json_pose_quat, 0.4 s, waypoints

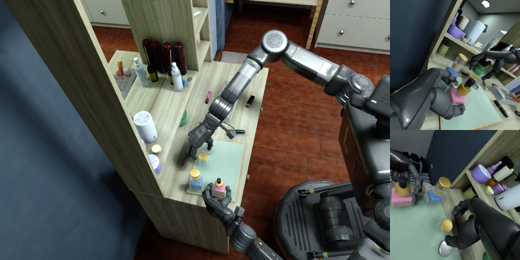R 614 -116 90, 0 0 -100, 87 49 0, 52, tips 15 13 125, 24 80 125, 6 81 125, -10 40 66, -21 39 60. L 550 26 55, -14 -93 -34, -99 15 0, 47, tips 16 -15 124, 24 -77 125, 6 -78 126, -10 -43 56, -22 -41 51. Base. Camera 534 505 1154, 8 -56 -82, -100 -2 -9
{"right": {"position": [0.614, -0.116, 0.090], "rotation": [0.001, -0.503, -0.864, -0.001], "gripper": 0.052, "thumb": [0.015, 0.013, 0.125], "index": [0.024, 0.080, 0.125], "middle": [0.006, 0.081, 0.125], "ring": [-0.010, 0.040, 0.066], "little": [-0.021, 0.039, 0.060]}, "left": {"position": [0.550, 0.026, 0.055], "rotation": [0.435, 0.534, -0.621, 0.374], "gripper": 0.047, "thumb": [0.016, -0.015, 0.124], "index": [0.024, -0.077, 0.125], "middle": [0.006, -0.078, 0.126], "ring": [-0.010, -0.043, 0.056], "little": [-0.022, -0.041, 0.051]}, "base": [0.000, 0.000, 0.000]}

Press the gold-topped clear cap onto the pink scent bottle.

{"right": {"position": [0.612, -0.112, 0.060], "rotation": [0.002, -0.503, -0.864, 0.000], "gripper": 0.048, "thumb": [0.015, 0.017, 0.125], "index": [0.024, 0.077, 0.125], "middle": [0.006, 0.078, 0.125]}, "left": {"gripper": 0.032, "thumb": [0.017, -0.033, 0.121], "index": [0.023, -0.068, 0.123], "middle": [0.006, -0.069, 0.124], "little": [-0.022, -0.041, 0.050]}}
